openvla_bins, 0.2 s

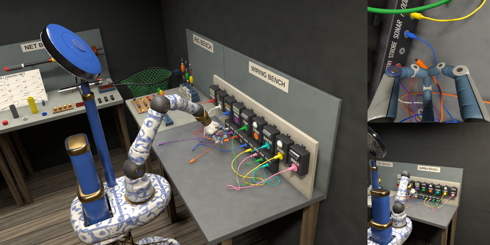R 231 109 1874, 62 70 35, -78 61 14, 1, tips 0 -9 130, 9 1 133, -8 1 133. Base. Camera 1930, -10 -87 -49

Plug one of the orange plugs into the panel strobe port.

153 135 138 110 104 100 2 128 130 127 127 127 127 129 127 126 128 128 128
